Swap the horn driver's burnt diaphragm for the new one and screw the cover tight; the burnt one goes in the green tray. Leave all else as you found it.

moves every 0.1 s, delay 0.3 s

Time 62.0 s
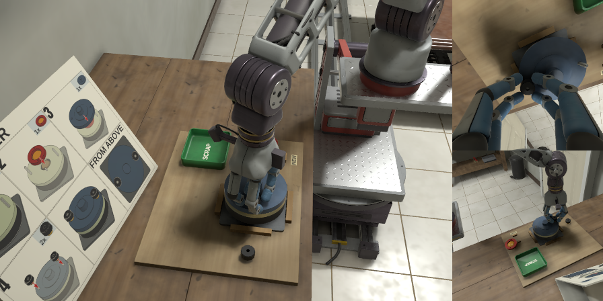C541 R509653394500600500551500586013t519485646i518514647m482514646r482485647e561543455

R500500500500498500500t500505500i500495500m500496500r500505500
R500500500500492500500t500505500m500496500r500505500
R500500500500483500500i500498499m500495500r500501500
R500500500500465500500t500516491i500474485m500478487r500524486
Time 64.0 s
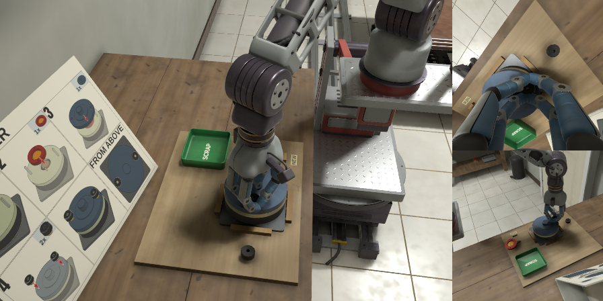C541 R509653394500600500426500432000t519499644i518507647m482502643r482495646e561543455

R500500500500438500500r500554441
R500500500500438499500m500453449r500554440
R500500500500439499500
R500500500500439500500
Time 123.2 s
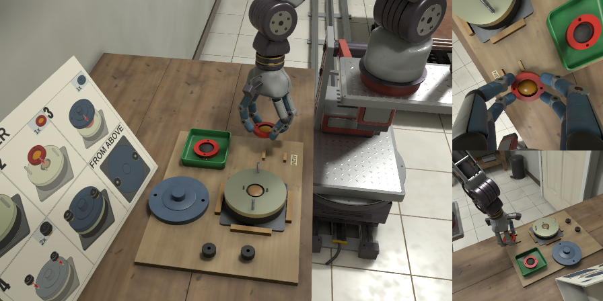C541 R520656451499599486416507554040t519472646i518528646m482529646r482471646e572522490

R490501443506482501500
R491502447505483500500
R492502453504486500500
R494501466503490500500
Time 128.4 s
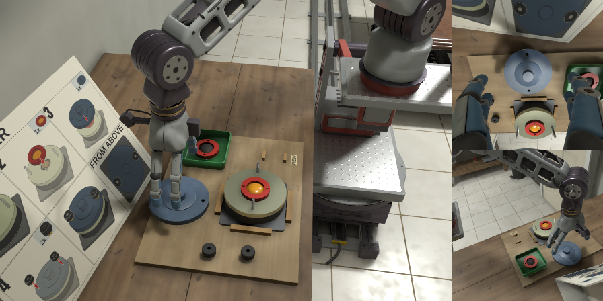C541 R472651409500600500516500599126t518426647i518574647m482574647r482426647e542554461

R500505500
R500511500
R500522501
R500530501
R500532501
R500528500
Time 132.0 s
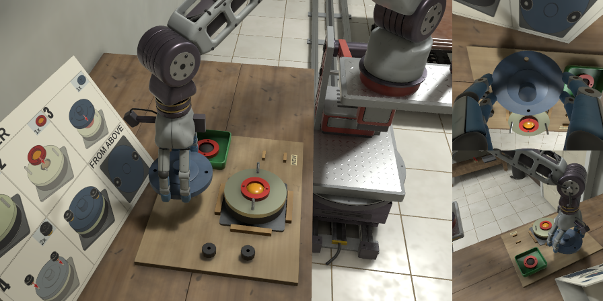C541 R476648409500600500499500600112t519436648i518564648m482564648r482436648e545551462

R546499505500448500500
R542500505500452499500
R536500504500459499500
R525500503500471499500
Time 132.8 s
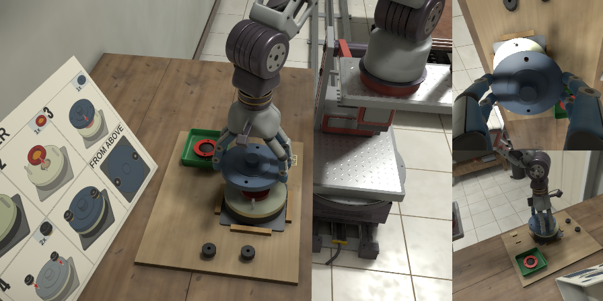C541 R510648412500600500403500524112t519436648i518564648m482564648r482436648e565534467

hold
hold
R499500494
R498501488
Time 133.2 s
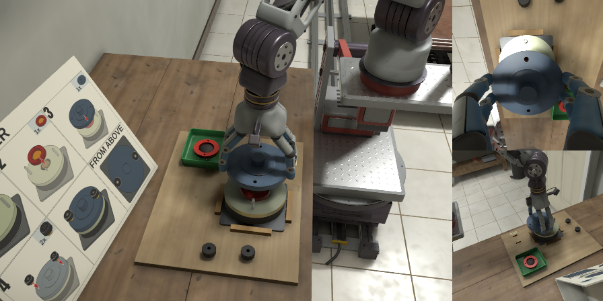C541 R512648413500600500401500517112t519436648i518564648m482564648r482436648e566533467

R497502484
R497503485500499500500
R498505490
R500507496
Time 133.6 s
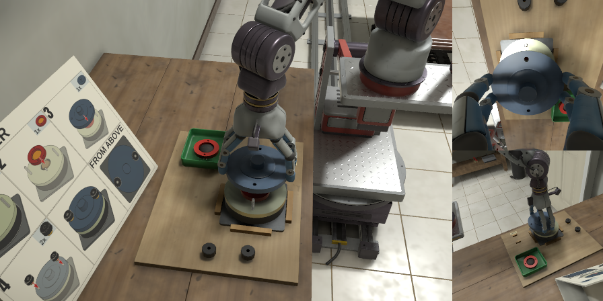C541 R512649410500600500401500517112t519436648i518564648m482564648r482436648e565534466

R500510500
R500511500
R500513500
R500513500
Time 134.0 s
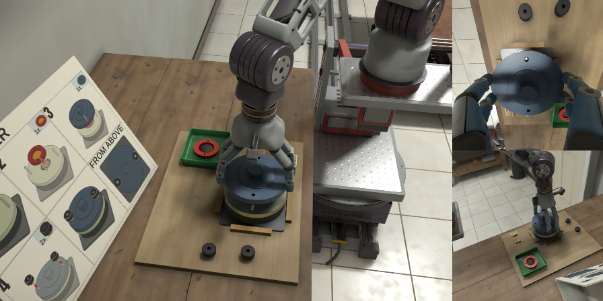C541 R511651406500600500401500516112t519436648i518564648m482564648r482436648e564537463

R500512501
R500508501
R500504500
hold
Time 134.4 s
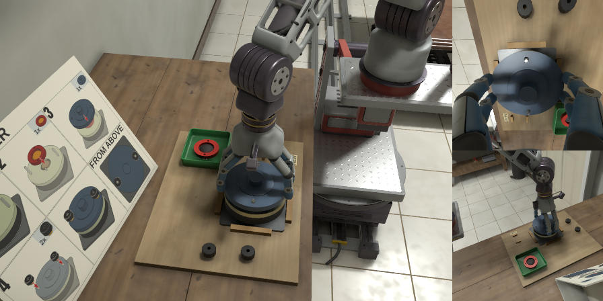C541 R511656406500600500401500516112t519436648i518564648m482564648r482436648e562538461

hold
R500502500t500511502i500481503m500481503r500519503
Rt500501500i500500501m500500501r500500501
Rt500499500i500501500m500501500r500499500
hold
Rt500500501i500500501m500500501r500500501
R500500500t500499500i500500501m500500501r500500501
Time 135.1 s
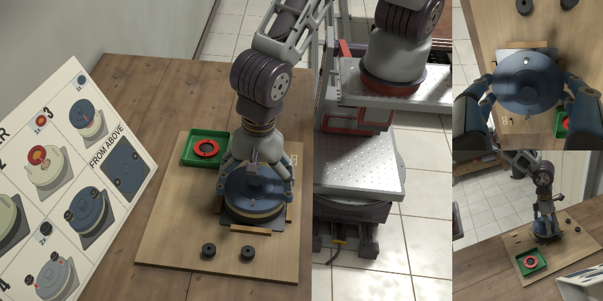C541 R511658406500600500401500516115t519435648i518566648m482566648r482435648e562539460

R500496500t500497500i500503500m500503500r500497500
R500491500i500502500m500502500r500498500
R500485500t500497500
R500481500t500498499i500501499m500501499r500499499
R500482500i500501499m500501499r500498499
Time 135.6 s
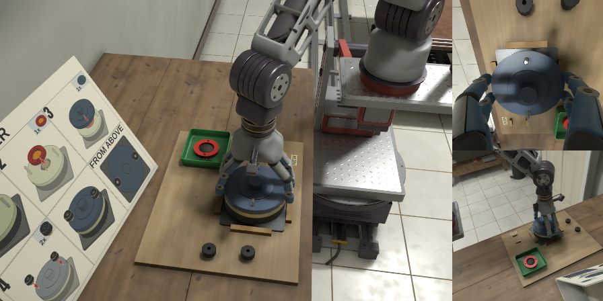C541 R511658406500600500401500516119t519432648i518567648m482568648r482433648e562539460

R500487500i500502499m500502499
Ri500502499
hold
hold
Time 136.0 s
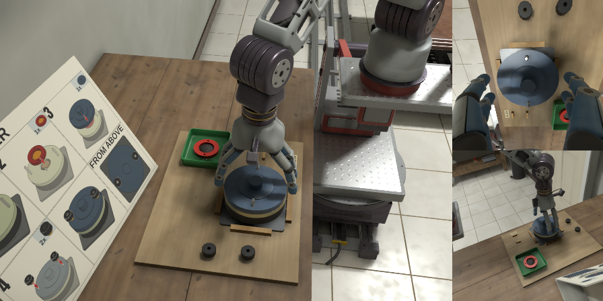C541 R511651406500600500401500516124t519429647i518569648m482569647r482431648e564537463

hold
R500500499500498500500t500502500i500499500m500499500r500500499
R499500497500494500500t500505500i500495500m500496500r500504500
R499500495500488500500t500509500i500492500m500492500r500507500
R499500493500483500500t500510500i500490500m500490500r500510500
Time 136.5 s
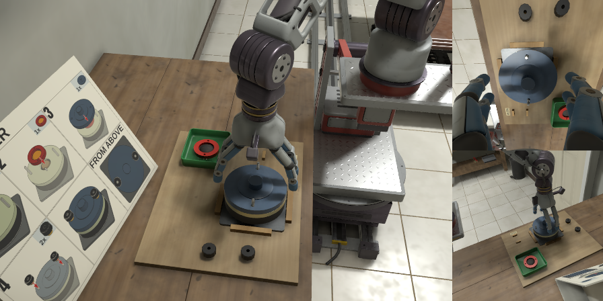C541 R511650406500600500401500516126t519429647i518571647m482571647r482429647e564536463

R499499490500477500500t500509500i500489500m500490500r500511500
R498499487500472500500t500506500i500489500m500490500r500510500
R498499486499469500500t500505500i500489500m500490500r500510500
R498500487499468500500t500505500i500489500m500490500r500511500
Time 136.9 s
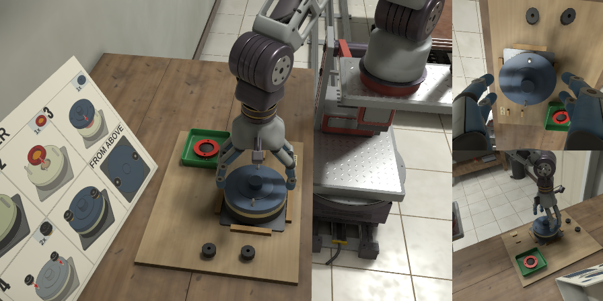C541 R511650404500600500400500501109t519438647i518563647m482563647r482436647e564537462

R497500487500468500500t500506500i500489500m500490500r500511500
R497500486500468500500t500507500i500489500m500489500r500511500
R498500486500468500500t500508500i500489500m500489500r500511500
R498499487500468500500t500508500i500488500m500489500r500511500
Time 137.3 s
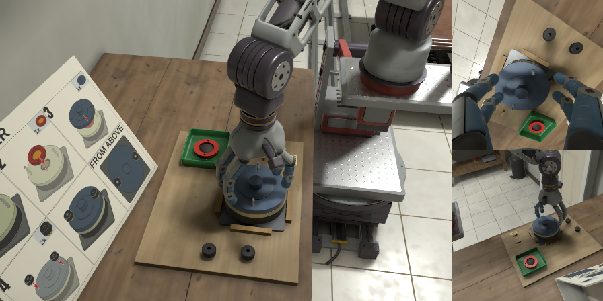C541 R510649399500600500408500460088t519446647i518550647m482551647r482449647e563539459

R498499487500468500500t500508500i500488500m500489500r500512500
R498499486499468500500t500508500i500489500m500489500r500512500
R498500486499468500500t500509500i500495500m500494500r500506500
R497500487500468500500t500510499i500496499m500494499r500505499
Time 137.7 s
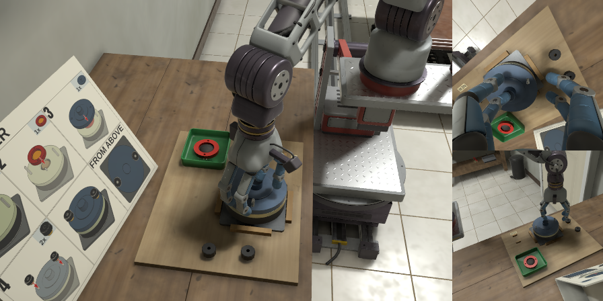C541 R508649394500600500436500423066t519455647i518537647m482539647r482462647e562542456

R497500487500468500500t500511499m500496499
R498500486500468500500t500505499i500491498m500491498r500509498
R498499486500467500500t500518494i500471489m500471489r500529489
R498500486500467500500t500501500i500501500m500500501r500500501
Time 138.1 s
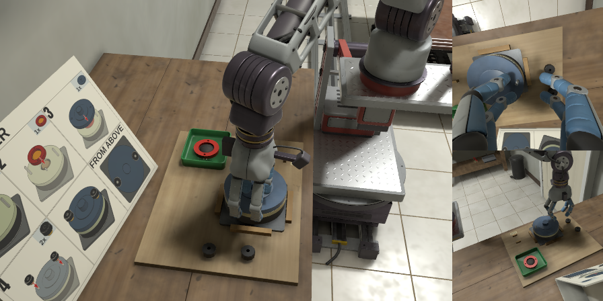C541 R507649388500600500476500403046t519466647i518528647m482529647r482472647e561545453

R498500487500468499500t500503500i500500501m500499500r500500501
R498499486499468500500t500494503i500516505m500515505r500484505
R497500487499468500500
R497500486500468500500
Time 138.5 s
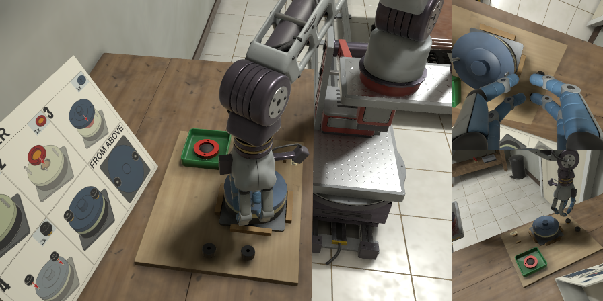C541 R506649382500600500523500403014t519480643i518510641m482511642r482490642e560549449

R497500486500468500500
R498501487500468500500
R498504487499468500500
R498509487500469500500
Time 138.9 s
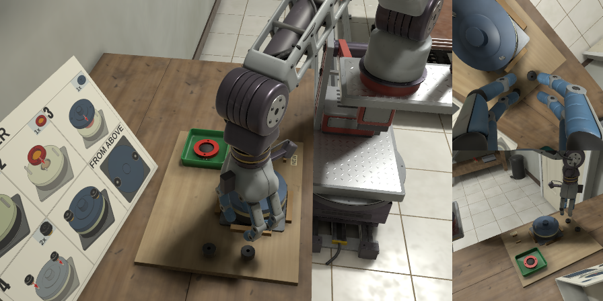C541 R505648377500600500563500423034t519474646i518524646m482525646r482475646e559553446

R499516490500477500500
R499522494500486500500
R500522498500494500500
R500518500
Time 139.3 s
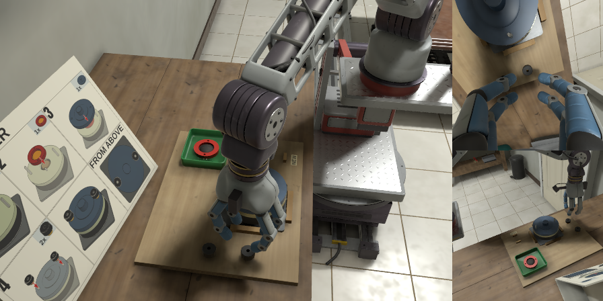C541 R504650371500600500591500458035t519474646i518525646m482525647r482474646e558558442

R500512500
R500508500499500500500
hold
hold
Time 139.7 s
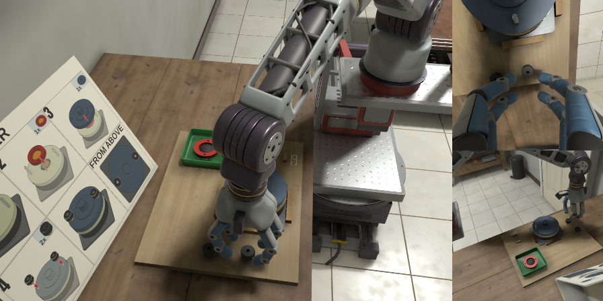C541 R504658370500600501596500470035t519474646i518525646m482525647r482474646e556562440

hold
R500504500
R501508501
R501512501
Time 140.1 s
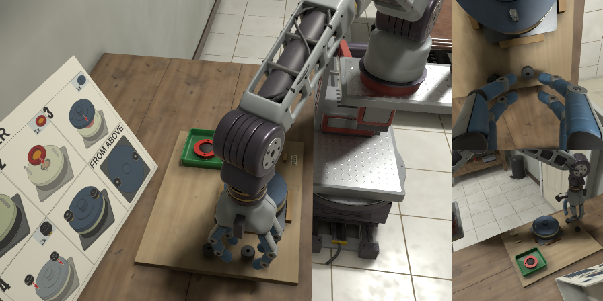C541 R504660370500600500596500470035t519474646i518525646m482525647r482474646e556563439

R501513501
R500513500
R500509500
R500504500
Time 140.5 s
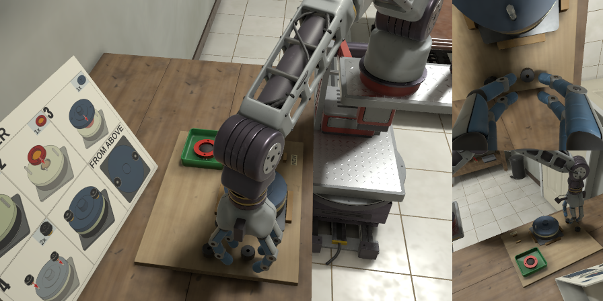C541 R504664370500600500596500470035t519474646i518525646m482525647r482474646e556563439

hold
R500500500
hold
Rt500501500i500499500m500498500r500501500
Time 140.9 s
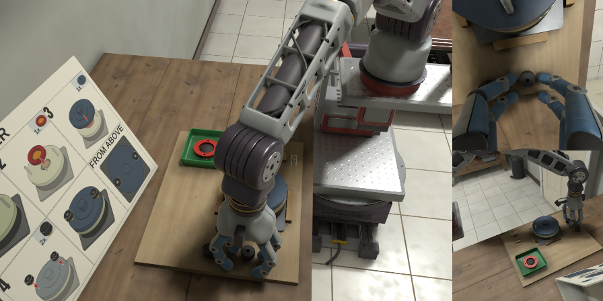C541 R504667370500600500596500470035t519474646i518525646m482525647r482474646e555565438

Rt500505500i500496500m500495500r500505500
Rt500508500i500492500r500508500
R500500499t500504500i500491500m500495500r500505500
R500501499t500504500i500496500m500495500r500505500
Rt499500500i500501500m500495500r500504500
Rt500503499i500497499m500497499r500503499
Rt500506498i500490497m500492497r500508497
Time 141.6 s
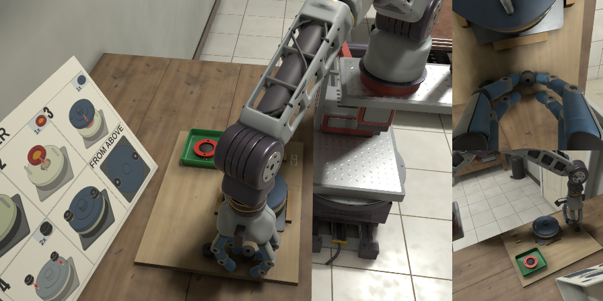C541 R504667370500600500596500470023t519480646i518520646m482521647r482480647e555565438

R500500500t500511496i500484494m500487494r500513494
Rt500511496i500483494m500488495r500513495
Rt500512496m500491497r500510497
Rt500512496r500505499
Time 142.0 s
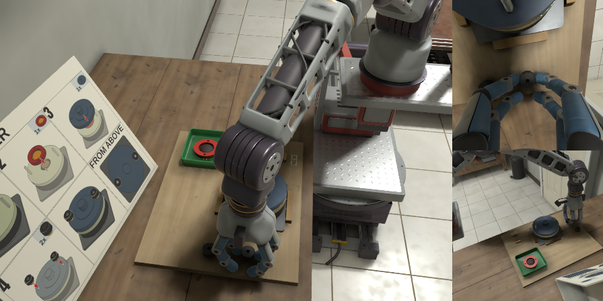C541 R504667370500600500596500470021t518481646i518519646m482515646r482485646e555565438

R500499500
R500495500i500483494
R500489500
R500478500
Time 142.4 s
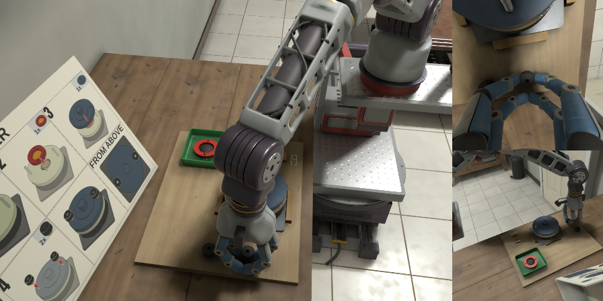C541 R504667370500600500596500470019t518482646i518517646m482507643r482494643e555565438

R500469500
R500458502500501500500
R500454506501504500500
R500462523501513500500
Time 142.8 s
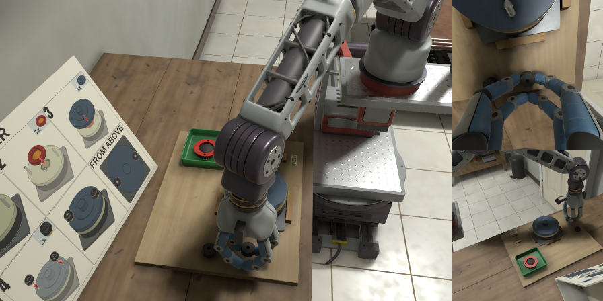C541 R504663370500600500596500470019t518482646i518517646m482507643r482494643e556563439

R501478540500522500500
R501490552500528500500
R501497554500530499500
R501501555501531499500
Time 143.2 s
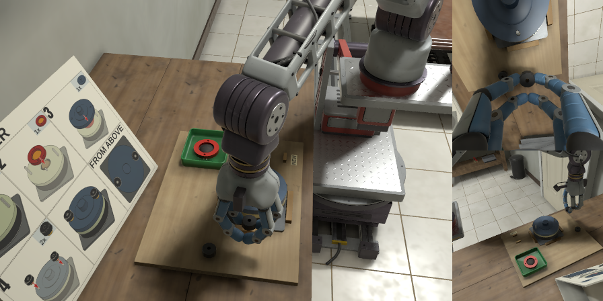C541 R505646374500600500593500463019t518482646i518517646m482507643r482494643e559555444

R501501555501530500500
R501501550501527500500
R501500543501524500500
R501500530501517500500
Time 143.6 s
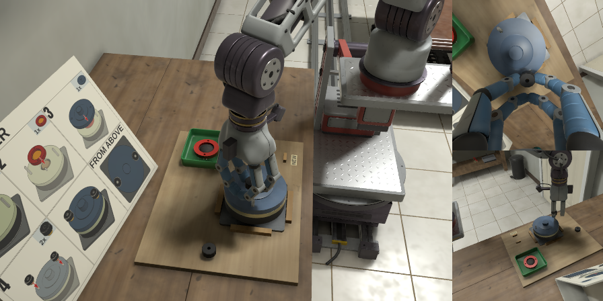C541 R505644396500600499570499429019t518482646i518517646m482507643r482494643e562541458

R501500519500511500500
R500500509500505500500
hold
hold
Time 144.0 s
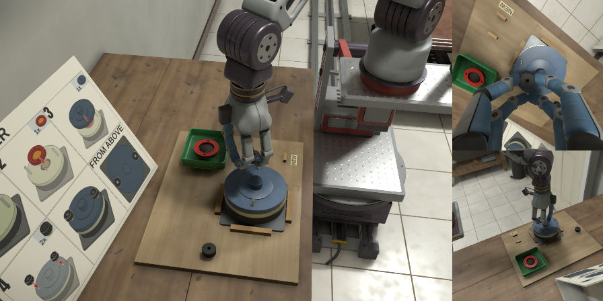C541 R506644413500600500542500409019t518482646i518517646m482507643r482494643e564533468

hold
R503503501
R506506503
R508509504
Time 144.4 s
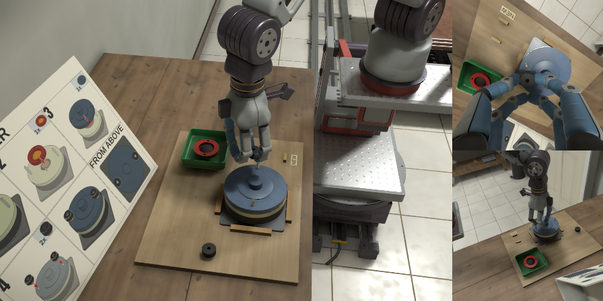C541 R506644416500600500538500408019t518482646i518517646m482507643r482494643e564532470

R507510503
R504509502
R502508501
R500508500
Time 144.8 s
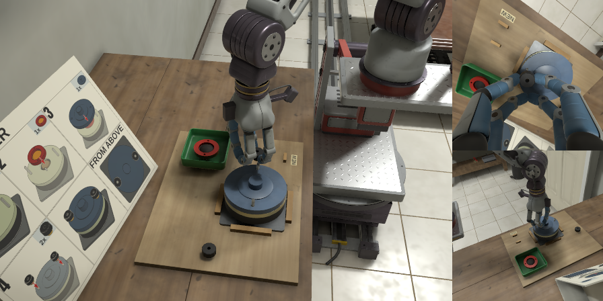C541 R509647417500600500538500408019t518482646i518517646m482507643r482494643e565532470

R500508500
R500508500
R500507500
R500505500
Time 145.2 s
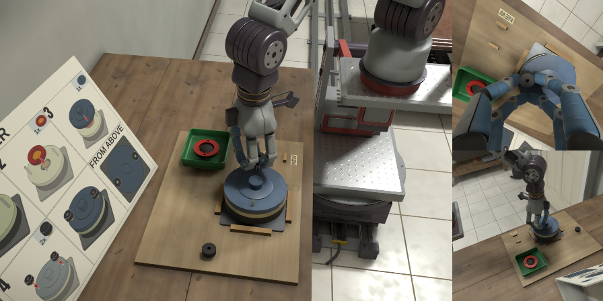C541 R509650417500600500538500408019t518482646i518517646m482507643r482494643e564533469

hold
hold
hold
R499500501500508500500
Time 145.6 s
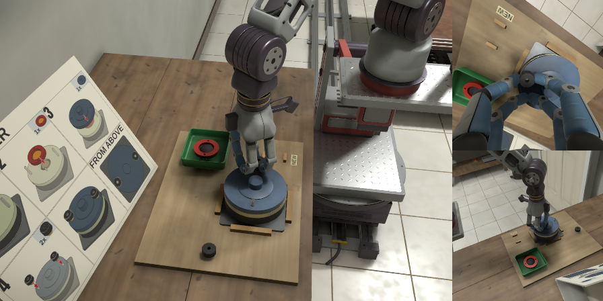C541 R509653417500600500538500408019t518482646i518517646m482507643r482494643e563534468

R499500503500518500500
R499500506500535500500
R500500508501550500500
R501500509501559500500
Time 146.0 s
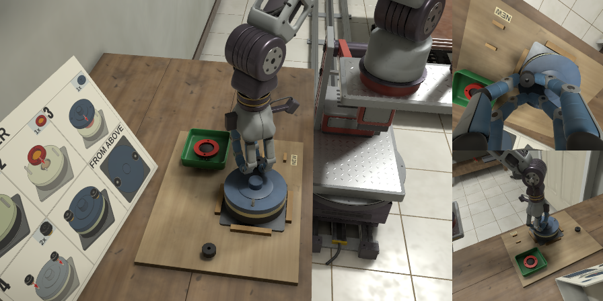C541 R509653417500600500532500405019t518482646i518517646m482507643r482494643e563534468

R503500509500560500500
R505499508500560500500
R506499507500560500500
R507500505501560500500
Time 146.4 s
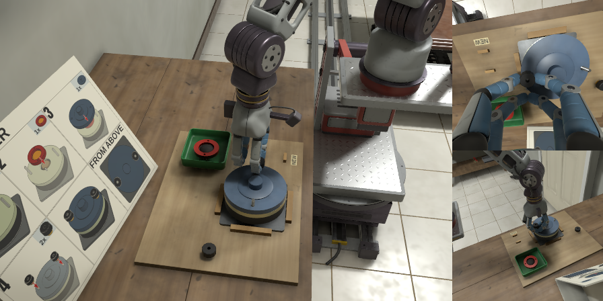C541 R509653420500600500463500407019t518482646i518518646m482507643r482494643e563533469

R508500504501560500500
R509500502500560500500
R509499500500561500500
R509499498500561500500
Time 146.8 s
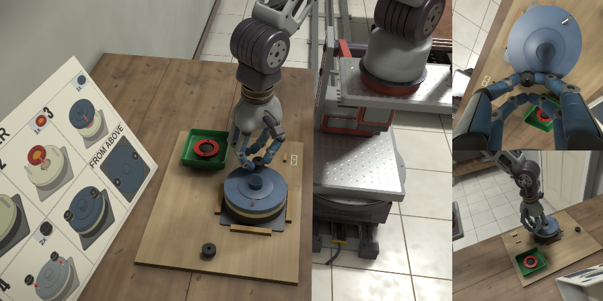C541 R512653423500600500406500467019t518482646i518518646m482507643r482494643e565531471

R509500496501560500500
R507500495500560500500
R506500493500560500500i501482493
R505500492500560500500i501483493
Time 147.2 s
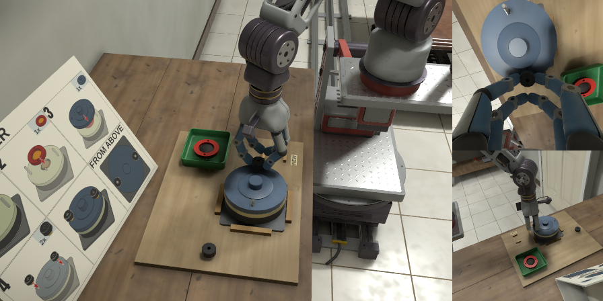C541 R515653422500600500413500550019t518482646i518518646m482507643r482494643e567530472

R503500491501560500500i501483493
R501500491500561500500i501483493
R499500492500558500500i501483494
R499500494500545500500i501483494
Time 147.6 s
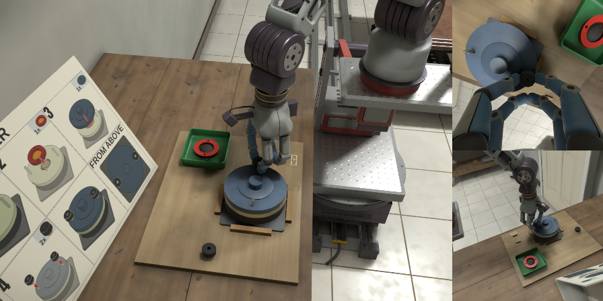C541 R517653419500600500480500598019t518482646i518517646m482507643r482494643e568530470

R499500496500529500500i501483494
R500500498500515500500i501483494
R500500499i501484494
Ri501484494
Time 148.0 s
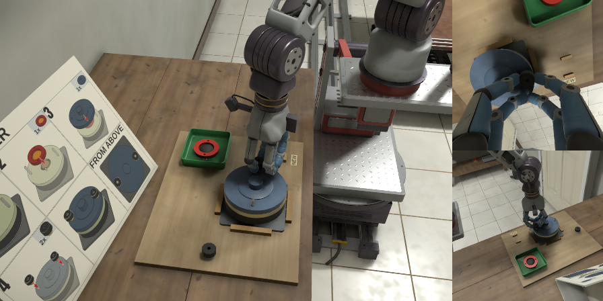C541 R517653417500600500549500587019t518482647i518517646m482507643r482494643e568531469

Ri501484493
Rt500509496i501487495m500497498r500503498
Rt500503499i500496499m500499500r500501500
Rt500499500i500501500m500501500r500499500
hold
Rt500499500i500501500m500501500r500499500
R500499500500499500500i500501500m500501500r500499500
R500499500500498500500t500497500i500503500m500503500r500497500
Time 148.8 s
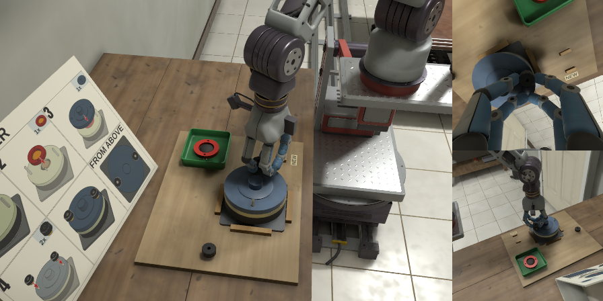C541 R517653416500600500556500583022t518480647i518518647m482508643r482493643e567532468

R500500501500492500500
R499500503500483500500t500499500m500505501r500495501
R496499506500465500500t500501500m500508502r500492502
R494499507500449500500m500508503r500491503
R492499505500441500500m500507503r500492503
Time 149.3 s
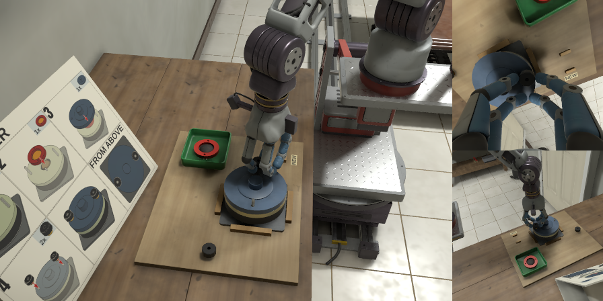C541 R517653416500600500552500585027t518478647i518521647m482510643r482491643e568532468

R492499502500439500500m500505502
R494500500499439500500
R497500500499439499500
R499500500500439500500r500499500
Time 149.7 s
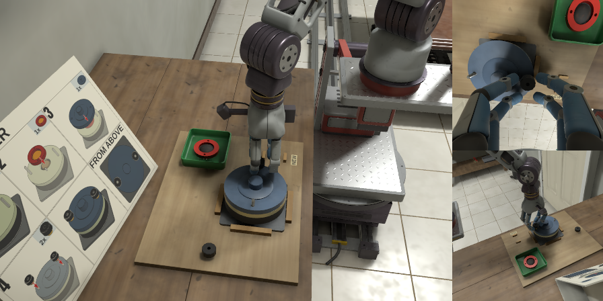C541 R515653419500600500492500600027t518478647i518522647m482518646r482482646e567531469

R499500500500439500500
R500500499500438500500
R500500500499438500500
R501500500499439500500
